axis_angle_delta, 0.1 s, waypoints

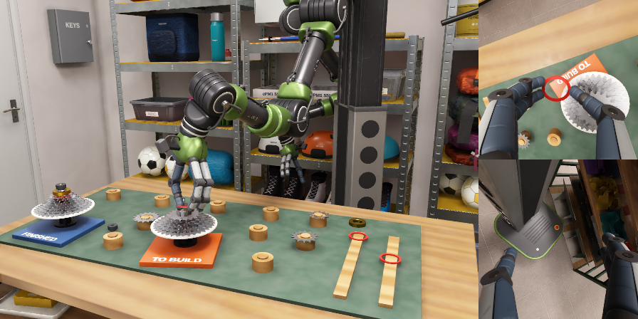R 92 -142 844, -4 56 -82, 63 66 42, 126, tips 0 -75 146, 12 74 147, -12 74 147. L 483 695 1048, 7 31 -95, 64 -74 -20, 37, tips 0 25 145, 12 -28 146, -12 -28 147. Base. Camera 427 1541 1352, -6 -97 -24, -100 7 -2

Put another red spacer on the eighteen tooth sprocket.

right position: 0.0 0.0 0.0; rotation: 1.00 0.04 -0.04 0.1; index: 0.0 0.0 0.0; middle: 0.0 0.0 0.0
left position: 1.3 -6.3 -0.3; rotation: -0.80 0.10 0.60 16.7; gripper: 2.2; thumb: 0.0 -0.5 -0.1; index: 0.0 0.4 -0.1; middle: 0.0 0.5 -0.1
base: 0.0 0.0 0.0
